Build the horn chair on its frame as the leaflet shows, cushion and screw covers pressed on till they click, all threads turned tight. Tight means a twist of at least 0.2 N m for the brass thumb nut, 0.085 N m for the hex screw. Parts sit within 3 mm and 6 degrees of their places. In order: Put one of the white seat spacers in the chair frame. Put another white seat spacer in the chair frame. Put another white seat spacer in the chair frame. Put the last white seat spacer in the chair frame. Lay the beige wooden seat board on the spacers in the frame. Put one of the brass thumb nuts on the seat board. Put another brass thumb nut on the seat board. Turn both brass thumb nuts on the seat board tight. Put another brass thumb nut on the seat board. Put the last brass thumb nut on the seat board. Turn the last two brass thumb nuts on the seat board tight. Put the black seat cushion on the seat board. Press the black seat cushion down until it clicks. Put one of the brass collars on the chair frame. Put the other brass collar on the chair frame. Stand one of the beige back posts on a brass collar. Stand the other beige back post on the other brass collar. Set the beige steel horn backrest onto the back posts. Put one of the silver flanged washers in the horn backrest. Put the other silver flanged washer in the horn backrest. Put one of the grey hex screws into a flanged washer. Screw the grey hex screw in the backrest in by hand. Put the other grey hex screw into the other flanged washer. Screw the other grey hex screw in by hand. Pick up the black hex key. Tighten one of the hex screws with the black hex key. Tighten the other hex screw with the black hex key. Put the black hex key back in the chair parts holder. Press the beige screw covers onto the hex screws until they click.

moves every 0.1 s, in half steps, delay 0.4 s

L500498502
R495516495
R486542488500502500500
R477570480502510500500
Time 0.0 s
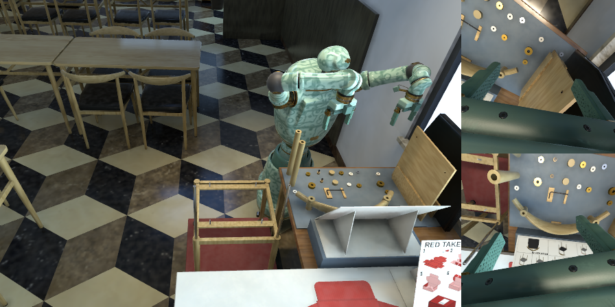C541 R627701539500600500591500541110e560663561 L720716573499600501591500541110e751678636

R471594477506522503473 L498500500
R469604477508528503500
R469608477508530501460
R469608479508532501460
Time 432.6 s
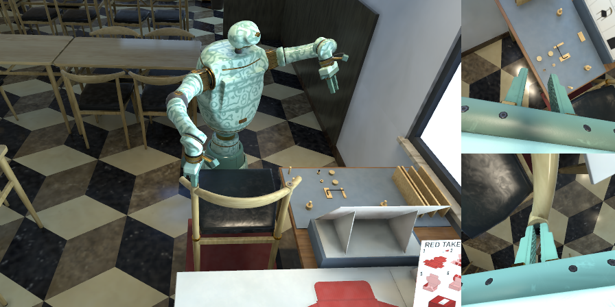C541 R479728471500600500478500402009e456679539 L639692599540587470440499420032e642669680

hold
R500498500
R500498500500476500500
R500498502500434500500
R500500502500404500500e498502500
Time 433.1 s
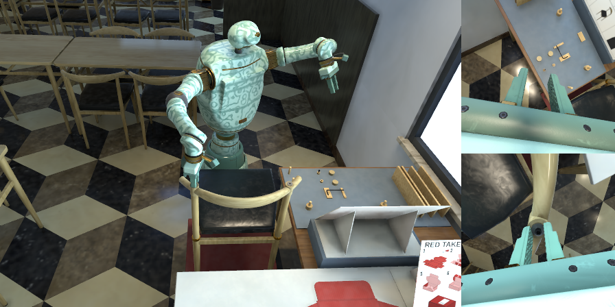C541 R479728471500600500478500402019e456679539 L639692599540587470440499420032e642669680

R498500502500394500500
R500500500500392500500
R500500500500394500500
R500500502500394500500
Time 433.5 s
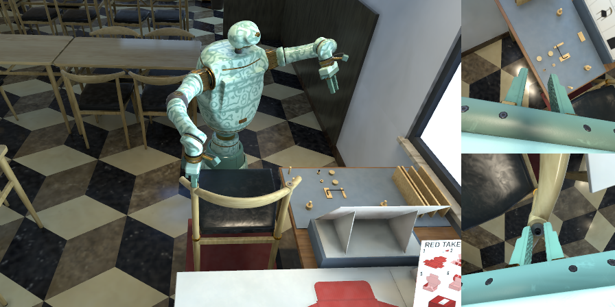C541 R479728471500600500510500401019e456680539 L639692599540587470440499420032e642669680

R498498502500392502500
R498498502500392502500
R500500500500394500500
R500500500500394500500
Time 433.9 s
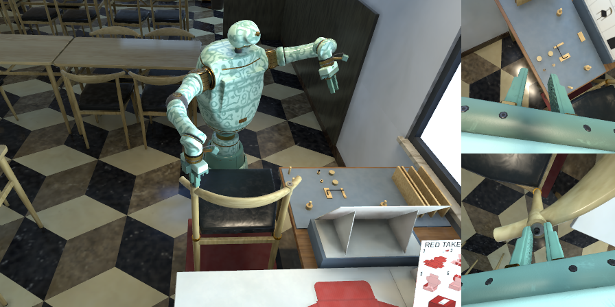C541 R480728471501600500579500438019e455682539 L639692599540587470440499420032e642669680

R500500502500392500500e498502502
R500500502500394500500
R500498502500394500500
R500498500500394502500
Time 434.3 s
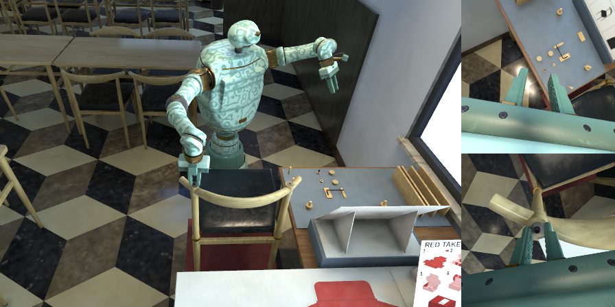C541 R479728471500600500599500514019e456684538 L639692599540587470440499420032e642669680

R500500500500392502500
R500500502500394500500
R498500502500394500500
R500498500500394500500
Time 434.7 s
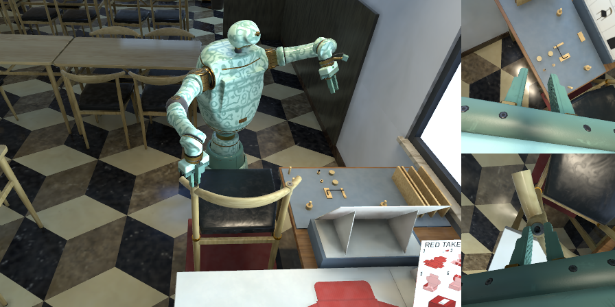C541 R479728471501600501558499581019e456685538 L639692599540587470440499420032e642668680

R500498500500394500500
R500498502498394500500
R500500502498392500500e494502499
R500500502500392500500
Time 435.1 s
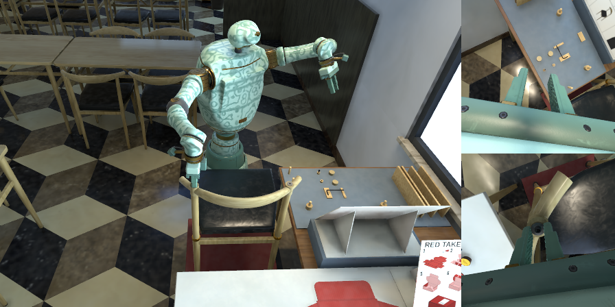C541 R479728471500600501482499598019e457687538 L639692599540587470440499420032e642668680

R500498500500394500500
R500498500500394500500
R500498502500392500500
R500500502500416500500
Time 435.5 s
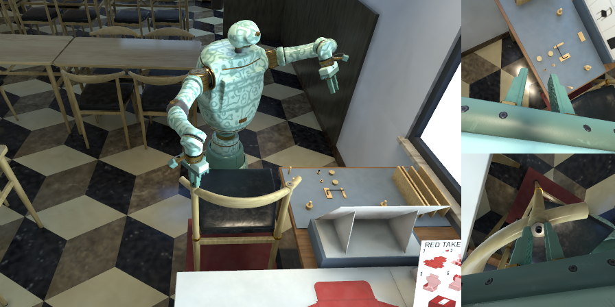C541 R479728471500600500416500554019e456688538 L639692599540587470440499420032e642669680

R500500500500460500500
hold
hold
hold
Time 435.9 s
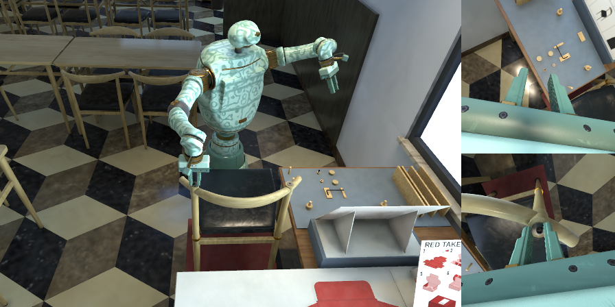C541 R479728471500600501402500479019e457690538 L639692599540587470440499420032e642669680

R498498502498544500500
R498498502498590500481
R500498502500606500500
R504498501500608498500
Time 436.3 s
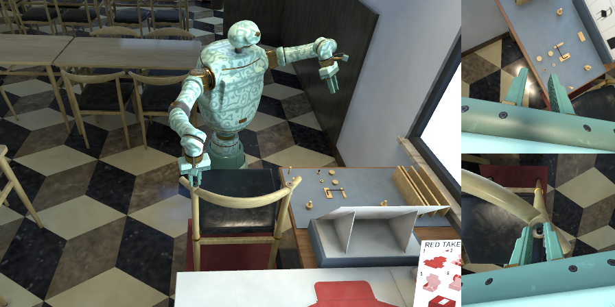C541 R479728471500600501405500470019e458690538 L639692599540587470440499420032e642669680

R502498500500608500500e500486500
R502498500500608500500
R502498500500606498500
R502498500500608498500
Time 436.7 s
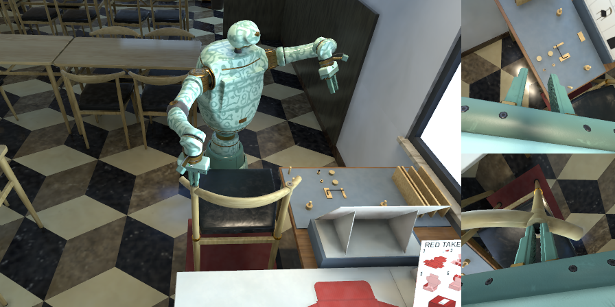C541 R479728471500600500409500541009e456689538 L639692599540587470440499420032e642669680

R502498500500608500500
R502498500500606500500
R502498500498608500500
R500498500498608500500e493486503
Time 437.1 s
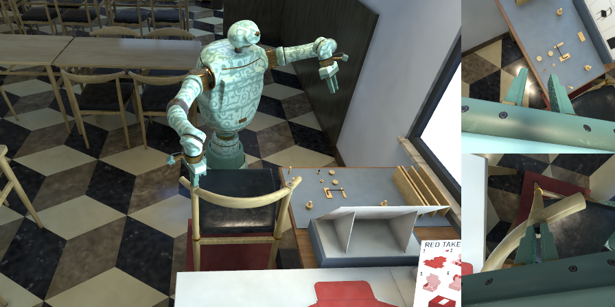C541 R479728471500600501467500594009e456687538 L639692599540587470440499420032e642669680

R498498500500608498500
R500498502500608498500
R500498502500608500500
R502498502500608498500
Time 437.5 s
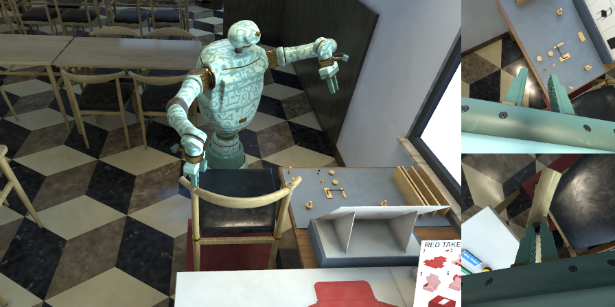C541 R479728471500600500544500590009e456685538 L639692599540587470440499420032e642669680

R502498502500608498500
R502498502500606498500
R502498502500608500500
R502498500500608500500e501484504
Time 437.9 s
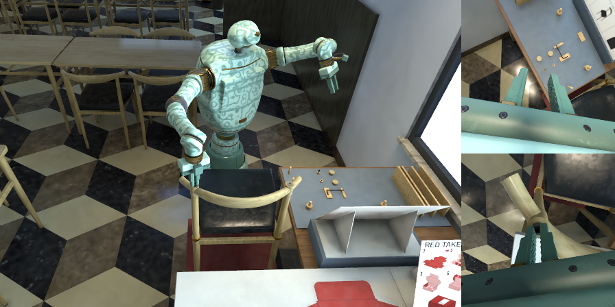C541 R479728471500600500596500529009e455684539 L639692599540587470440499420032e642669680

R504498501500608498500
R504496501500608498500
R504496501498606498500
R504496499498606498500
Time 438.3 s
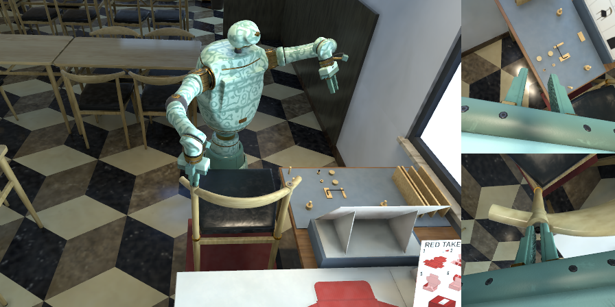C541 R479728471499600500587501452009e456682539 L639692599540587470440499420032e642669680

R502498498498608498500
R502498498500602500500
R502498498500564500500
hold
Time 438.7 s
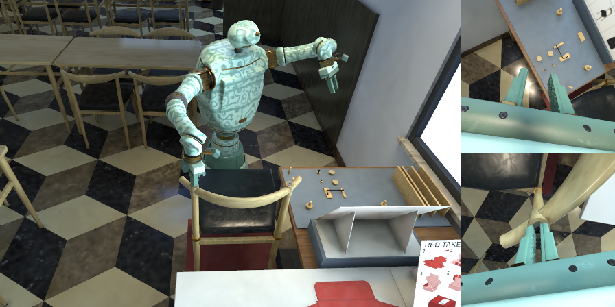C541 R479728471500600501526501404009e456680539 L639692599540587470440499420032e642669680

hold
R500498500498500500500
hold
hold
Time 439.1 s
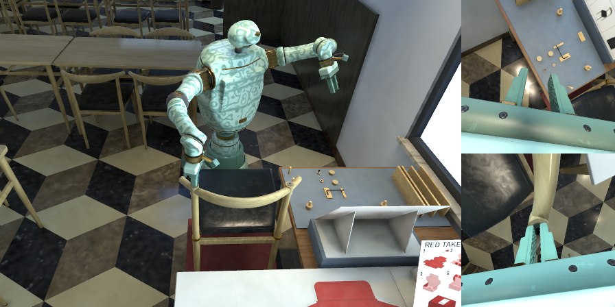C541 R479728471500600501478501402008e456679539 L639692599540587470440499420032e642669680

R500498500500500500511
hold
hold
hold
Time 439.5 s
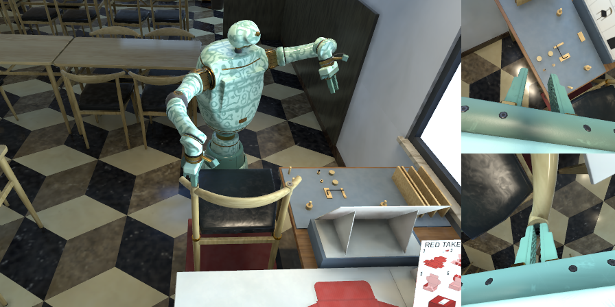C541 R479728471500600501478501403008e456679539 L639692599540587470440499420032e642669680

R500498500500492500500
R500498500500454500500
R500500502500414500500
R498500502500396500500
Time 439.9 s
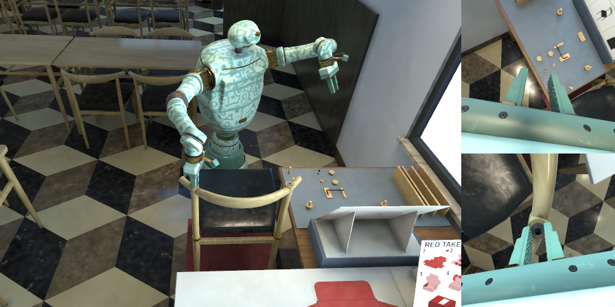C541 R479728471500600501478501403019e456679539 L639692599540587470440499420032e642669680

R498498502500394500500e498504500
R500498502500394500500
R500498500500394500500
R500500500500392500500
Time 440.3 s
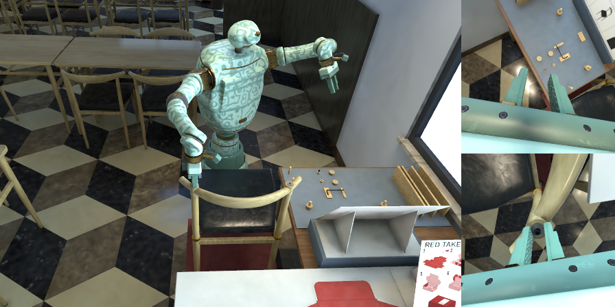C541 R479728471500600501530501405019e456681539 L639692599540587470440499420032e642669680

R500500502500394500500
R498500502500394500500
R498500502498394500500e496502497
R500500502500392500500
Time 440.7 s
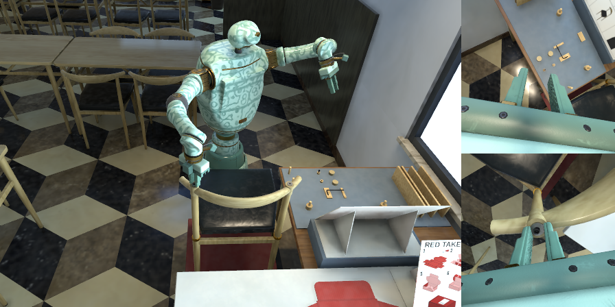C541 R479728471500600501590500456019e456682539 L639692599540587470440499420032e642669680

R500498502500394502500
R500500500500394502500
R500498500500394500500
R500500502500392500500
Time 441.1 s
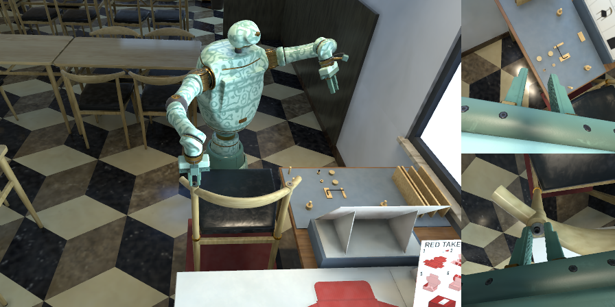C541 R479728471501600501594499534019e456683539 L639692599540587470440499420032e642668680

R500498502500392500500
R498500500500394500500
R500500500498394500500
R500500502498392500500e494504499
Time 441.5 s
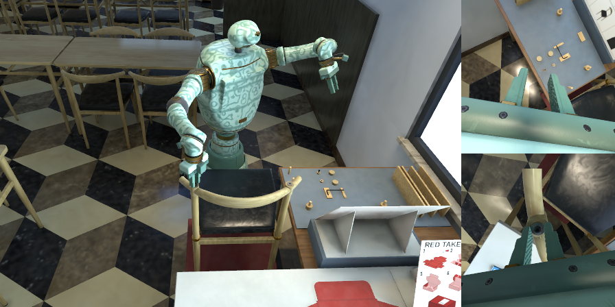C541 R479728471500600501541499591019e456685538 L639692599540587470440499420032e642668680

R500498502500394500500
R500498500500394500500
R500498500500394500500
R498500502500394502500
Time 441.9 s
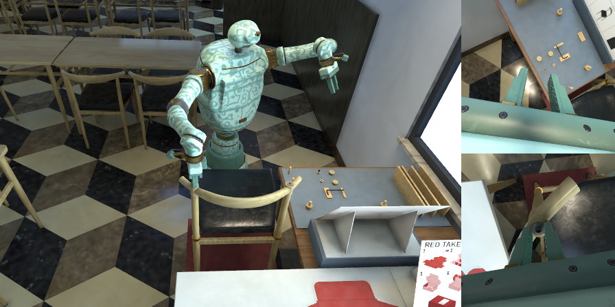C541 R479728471500600500462500593019e456687538 L639692599540587470440499420032e642668680

R500500502498392500500
R500500500498394500500
R500498500500400500500
R500498502500438500500
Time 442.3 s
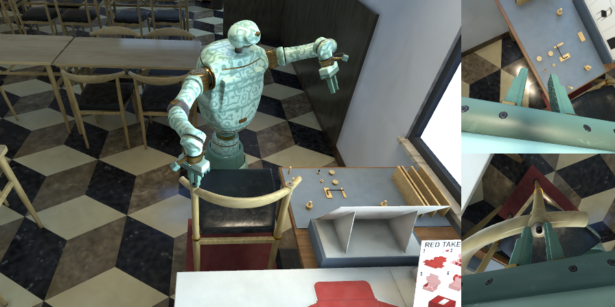C541 R479728471500600501407500537019e457689538 L639692599540587470440499420032e642669680

R500498502500478500500
hold
R500500500
hold
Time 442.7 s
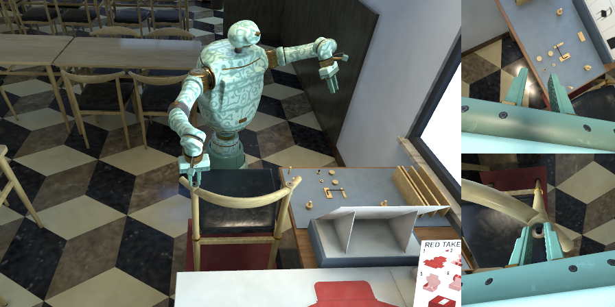C541 R479728471500600500404500472019e457690538 L639692599540587470440499420032e642669680

R500498500500508500500
R500498502500544500500e496492501
R500498502500584500481
R500498502500604500500
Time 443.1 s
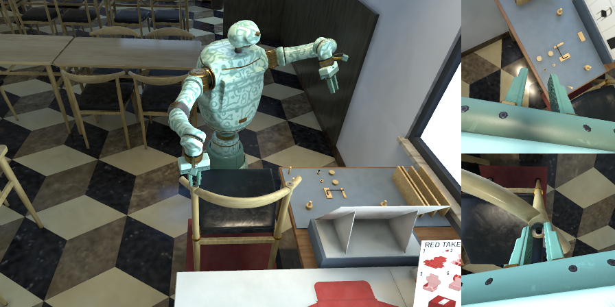C541 R479728471500600500404500470019e457690538 L639692599540587470440499420032e642669680

R500498500500606500500
R502498500500606500500
R502498500500608500500
R502498500498608500500
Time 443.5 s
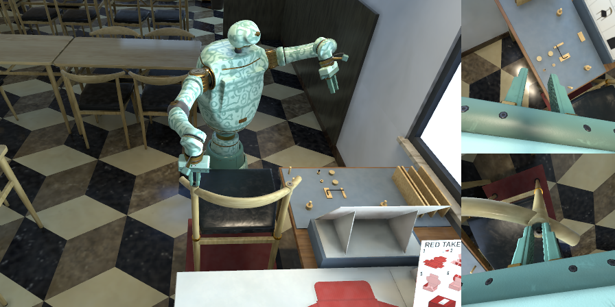C541 R479728471500600501403500522009e457689538 L639692599540587470440499420032e642668680

R504498501498606498500e491490503
R504498501500608498500
R502498500500608498500
R500498500500608500500
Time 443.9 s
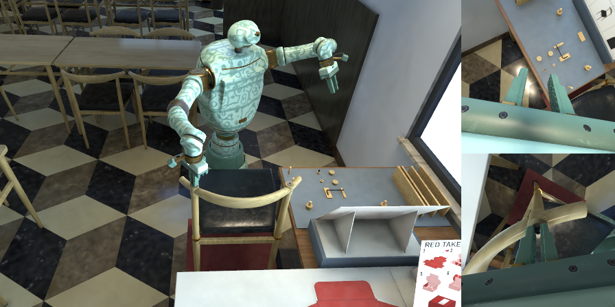C541 R479728471499600500448499585009e456688538 L639692599540587470440499420032e642669680

R500498500500608500500
R500498500500608500500e502486502
R500498502500608500500
R500498502500606498500
